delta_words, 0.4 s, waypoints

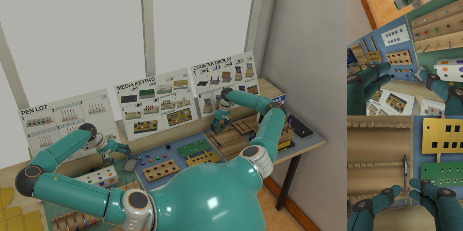R 246 1173 1321, -12 99 -5, -87 -13 -47, 14, tips 0 -16 145, 12 15 147, -12 15 146. L -223 1023 966, 44 86 23, -88 47 -7, 50, tips 0 34 145, 12 -33 147, -12 -32 146. Base. Camera 1259, 0 63 78, 100 0 0

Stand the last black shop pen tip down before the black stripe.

R left 13 down 15 away 2 tipnear 1 cw 1 close 1t500500500i500500500m500500500 L down 1 tipaway 0 open 1t500500500i500501500m500500500 B500500500
